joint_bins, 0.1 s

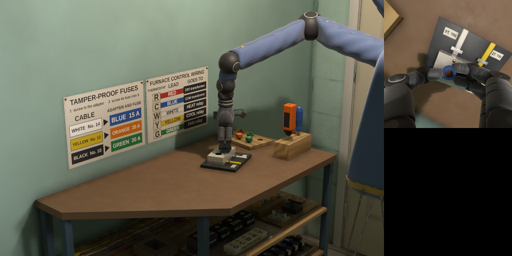R joints 106 11 -110 94 -72 13 44, 757 80 52, 0 0 -100, -63 78 0, 21, tips 0 -22 157, 15 20 161, -15 23 161. Torso joints 637. Camera -669 1781 808, 66 -69 -29, -73 -69 -1

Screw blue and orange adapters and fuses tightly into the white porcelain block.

126 129 132 128 124 126 165 11 128 128 128 128 128 128 128 128 128 127
